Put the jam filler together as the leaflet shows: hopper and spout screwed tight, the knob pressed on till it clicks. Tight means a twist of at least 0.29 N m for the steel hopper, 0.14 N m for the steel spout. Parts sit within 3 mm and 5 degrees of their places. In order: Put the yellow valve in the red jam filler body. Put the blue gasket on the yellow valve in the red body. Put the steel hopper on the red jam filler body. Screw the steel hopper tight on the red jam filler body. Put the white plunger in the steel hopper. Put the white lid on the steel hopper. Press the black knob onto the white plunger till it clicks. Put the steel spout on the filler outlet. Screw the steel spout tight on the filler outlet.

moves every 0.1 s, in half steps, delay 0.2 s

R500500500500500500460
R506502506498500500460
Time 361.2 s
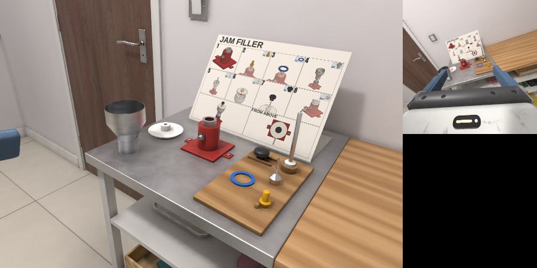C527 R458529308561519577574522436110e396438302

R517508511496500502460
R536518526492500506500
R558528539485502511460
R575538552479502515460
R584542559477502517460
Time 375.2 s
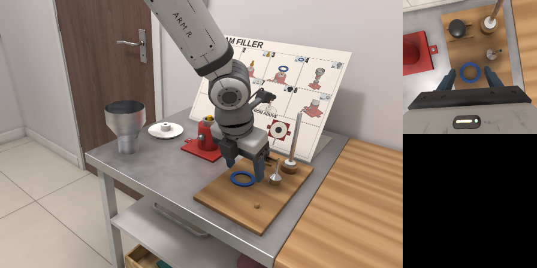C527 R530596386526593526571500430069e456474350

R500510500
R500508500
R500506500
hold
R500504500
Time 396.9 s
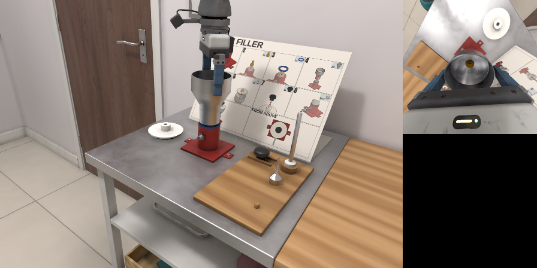C527 R510559425500600500462500592110e441470371

R500498500500384502500
R500498500500384502500
R500500500500384500500
R500500500500382500500
R500500500500382500500
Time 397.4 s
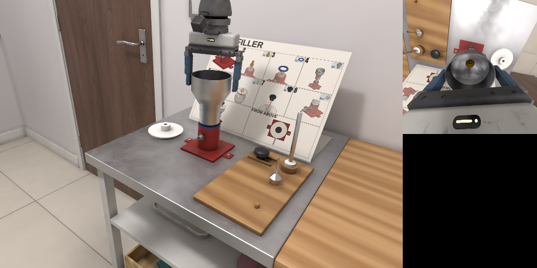C527 R510559425500600500401500516110e442470371

R500498500500382502500
R500500500500384502500
R500500500502384502500
R500500498502384500500
R500498498502382500500
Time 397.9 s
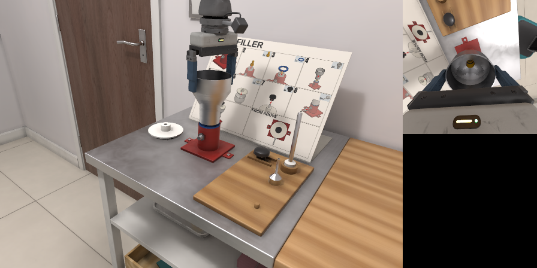C527 R510559426500600500435500424110e442470371

R498498500500382500500
R498500500500382500500
R500500500500396500460
R500500500500436500460
R500500500500476500460
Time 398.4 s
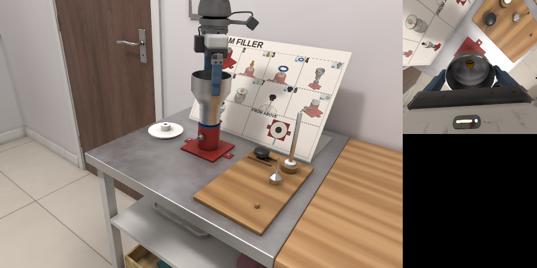C527 R510559425500600500529500404110e441470371

R500500500500496500460
R500498500500500500490
R500498500500500500490
R500498500500500500490
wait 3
R500500500500546500500
R500500500500592500500
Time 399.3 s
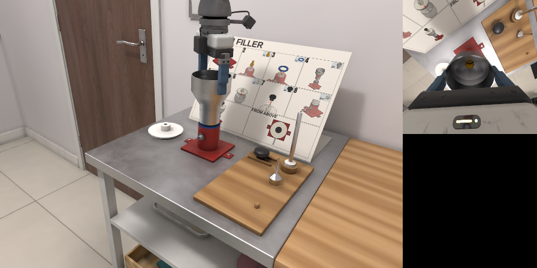C527 R510559425501600500539500408098e441470371

R500500500500616500500
R498500502500616500500
R500500502500618500500
R500500502500618498500
R500500502500618498500
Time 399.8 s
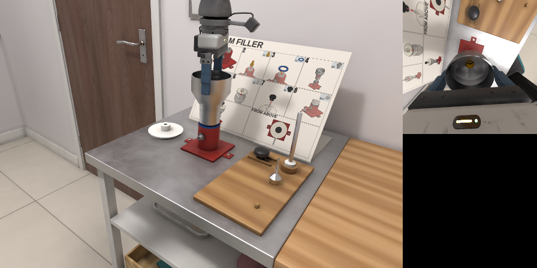C527 R510559425500600500451500413098e442470371

R500500504500616498500
R500500504500616500500
R500498504500616500500
R502498504500618498500
R502498504498618498500
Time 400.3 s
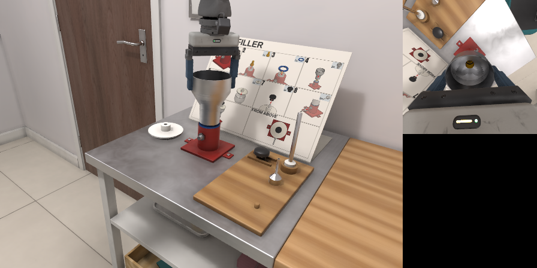C527 R510559425500600500400500496098e441470371

R502498504498618498500
R502498504500618498500
R504498504500616498500
R504498504500616498500
R504498502498618498500
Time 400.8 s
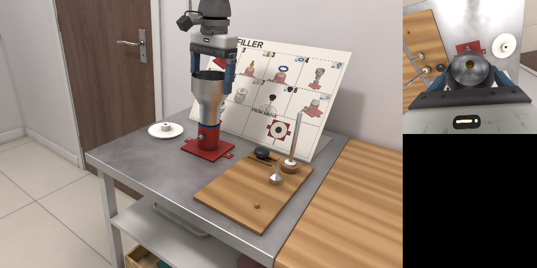C527 R510559425499600500445499583098e442470371

R504498502498618498500
R504498502498618498500
R504498502498616498500
R504498500496616498500
R504498500496618498500
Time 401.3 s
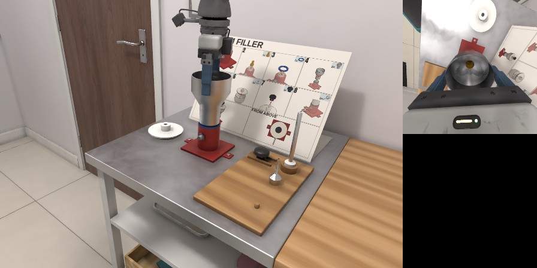C527 R510560425499600502542499591098e442470371

R504498500496618498500
R504498500496616500500
R504498498498616500500
R502498498498618500500
R502498498498618500500
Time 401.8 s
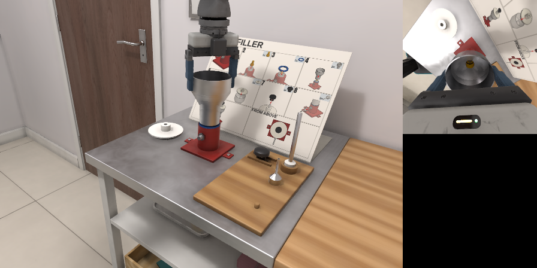C527 R510560426500600501599499511098e441470371

R502498498498610500514
R502498498498572500500
R500498498498532500500
hold
hold
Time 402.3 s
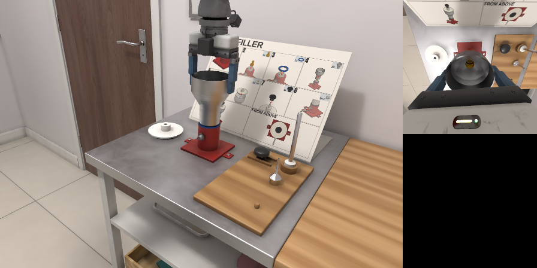C527 R511559425501600501581500441109e441470371

hold
R500500500
hold
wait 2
R500500500500454500500
R500500500500410502500
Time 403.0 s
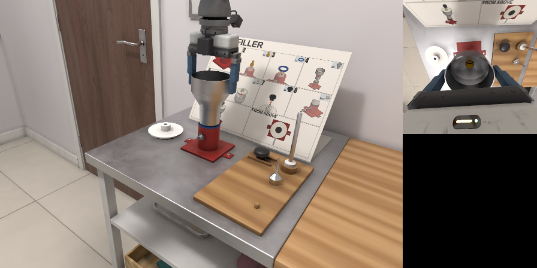C527 R510560425500600500581500441110e441470371

R500500500500384502500
R500500500500384502500
R500498500502382500500
R500498500502382500500
R500498500500382500500
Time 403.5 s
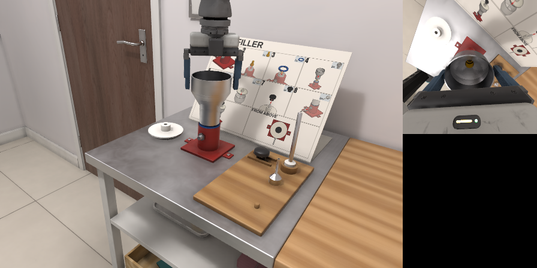C527 R510560425500600500596500527110e442470371

R498500500500384502500
R498500500500384502500
R500500498500382502500
R500500498500382500500
R500500500500382500500
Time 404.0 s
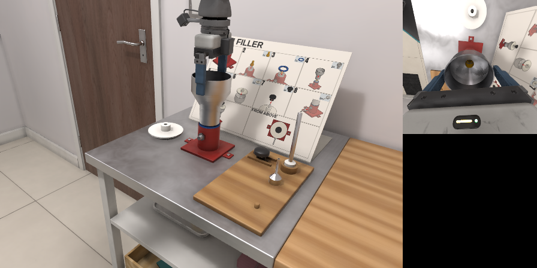C527 R510560425500600500527500596110e442470371

R500498500500384500500
R500498500500384502500
R500500500500382502500
R500500500500382500500
R500500500500382500500
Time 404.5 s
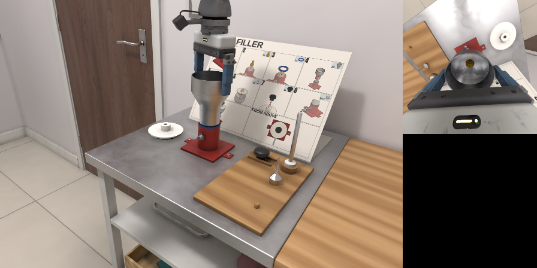C527 R510560425500600500432500573110e442470371

R498498500500382500500
R500500500500384502500
R500500500500384502500
R500500500500382502500
R500498500502382500500
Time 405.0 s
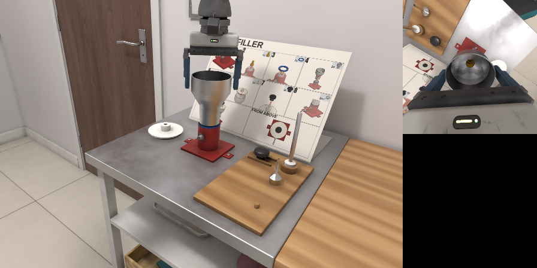C527 R510560425500600500402500480110e442470371

R500498500502382500500
R500500498500384500500
R500500500500384500500
R498500500500382502500
R498498500500382502500
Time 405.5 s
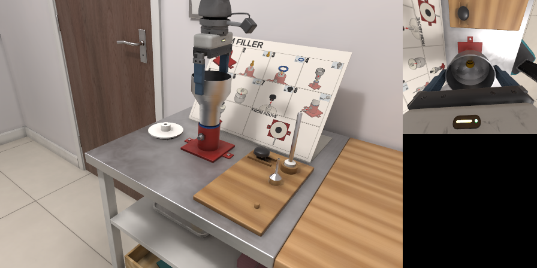C527 R510560425500600500466500406110e442470371

R500500500500390500460
R500500500502428500460
R500500500500468500460
R500498498500494500460
R500498500500500500490
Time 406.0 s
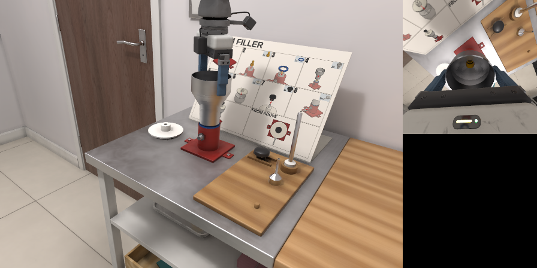C527 R510560425500600500539500408100e442470371

R500498500500500500490
R500498500500500500490
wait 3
R500498500500546500500
R500498500500592500500
R500498500500616498500
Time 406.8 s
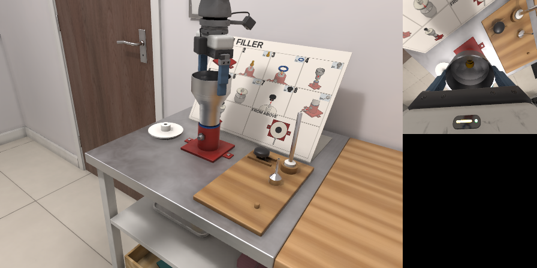C527 R510560425500600500530500405099e442470371

R500498500498616498500
R500498502498618500500
R500498502500618500500
R500498502500618500500
R500498502500616500500
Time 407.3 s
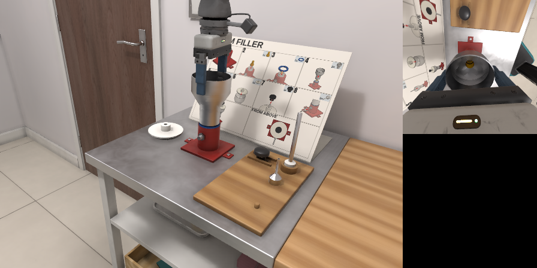C527 R510560425500600500434500425099e442470371

R500498502498616500500
R500498504498618500500
R500498504500618498500
R502500502500616498500
R502500502500616500500
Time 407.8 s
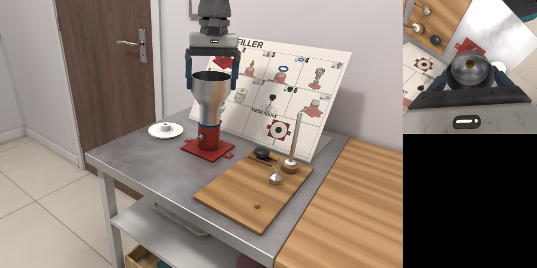C527 R510560425500600500401500517099e441470371

R502500502500618498500
R502500502500618498500
R502500502500618498500
R502500502498618498500
R502500502498616498500
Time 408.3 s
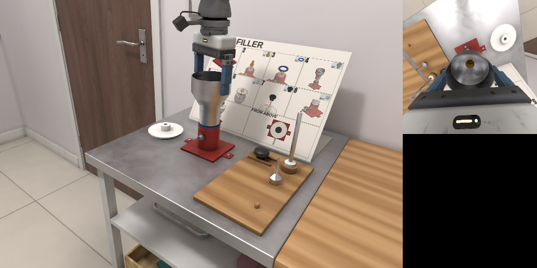C527 R510560425500600500463499593099e442470371

R502500502498616498500
R502500502498618498500
R502500502498618500500
R502500502498616500500
R502500502498616500500
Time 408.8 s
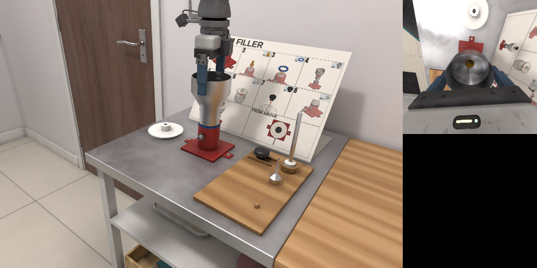C527 R510560425500600501560499580099e441470371

R502500502498618500500
R502500502500618500500
R502498502500618500500
R502498502500616500500
R502498502500610498514
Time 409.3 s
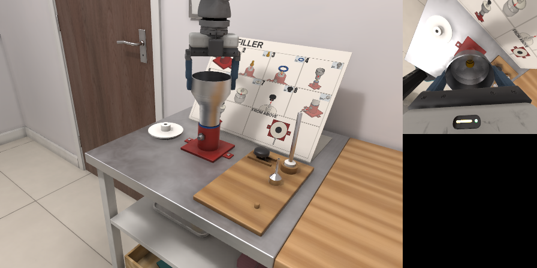C527 R510560425500600500600500490099e442470371

R502498502500574498500
R502498502500532500500
R500500500
hold
hold
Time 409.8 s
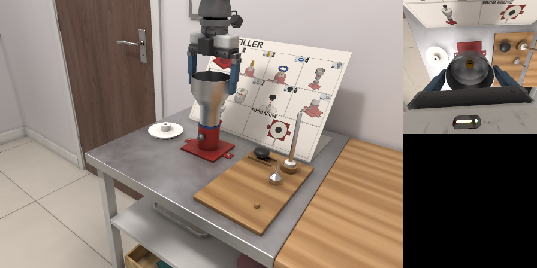C527 R510560426500600500580500441110e442470371

hold
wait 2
R500500500500456500500
R500500500500412500500
R500500500500390500500
R500498500500388500500
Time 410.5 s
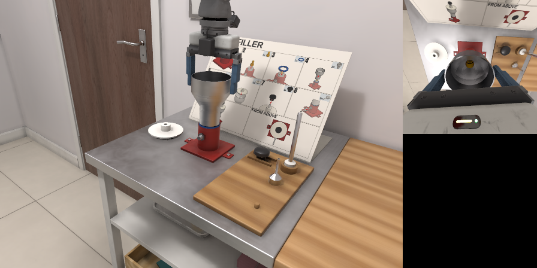C527 R510560425500600500594500466110e442470371

R500498500500388500500
R500500500500386502500
R498500498500388502500
R500500498500388502500
R500498500500388500500
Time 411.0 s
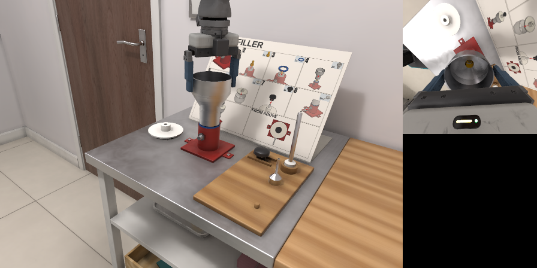C527 R510560425500600500581500559110e442470371

R500500500500386500500
R500500500500386502500
R500500498500388502500
R500500500500388502500
R498498500500388500500
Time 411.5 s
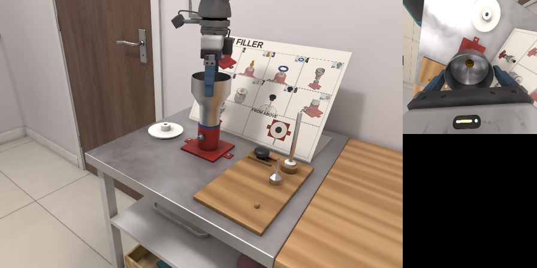C527 R510560425500600500495500600110e442470371

R498498500500388500500
R500498500500388502500
R500500500500386502500
R500502500500386502500
R500500500502388500500
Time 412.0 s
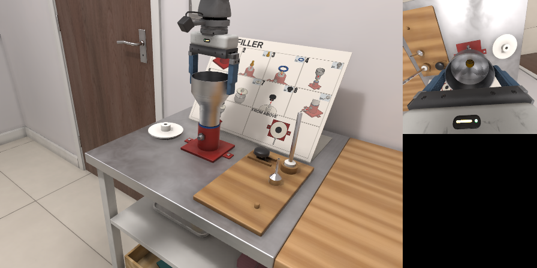C527 R510560425500600500414500552110e442470371

R500498500502388500500
R500498500500388500500
R500500500500386500500
R498500500500386502500
R500500498500388502500
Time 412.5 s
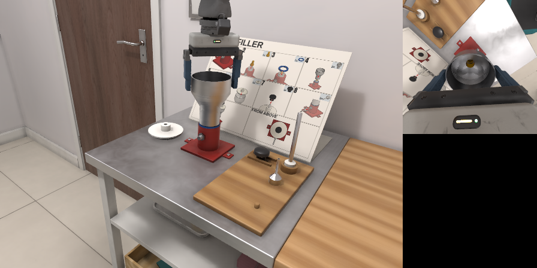C527 R510560426500600500410500457110e442470371

R500500498500388500500
R500500500500388500500
R498498500500388500500
R500498500500394500500
R500500500502430500500
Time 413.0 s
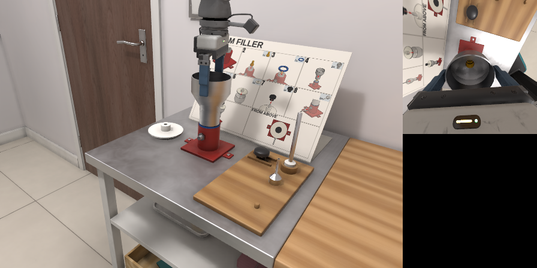C527 R510560425500600500485500401110e442470371

R500500500
R500500500500496500500
hold
hold
R500500500500500500460
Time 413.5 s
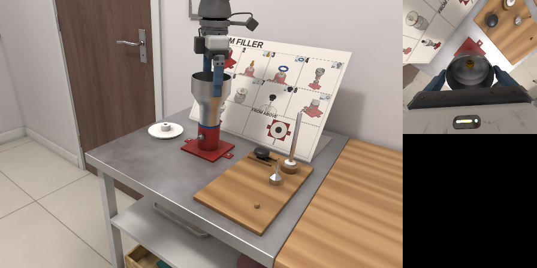C527 R510560425500600500517500401110e442470371

R500500500500500500460
R500500500500500500460
R498498500500500500460
R498498500500500500490
R498498500500500500490
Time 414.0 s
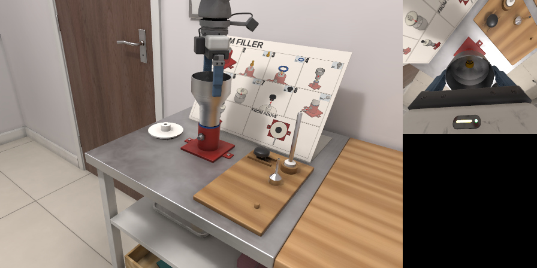C527 R510560425500600500517500401102e442470371

R498498500500524500490
R498498500500568500500
R498498500500602500500
R498498502500614500500
R498498502500616500500
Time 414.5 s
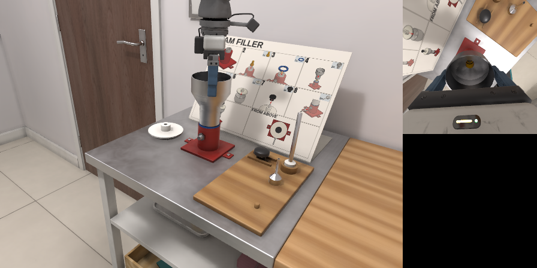C527 R510560425500600500478500403102e442470371

R500498502500616500500
R500498502500616498500
R500498504500616498500
R500498504500616500500
R500500504500616500500
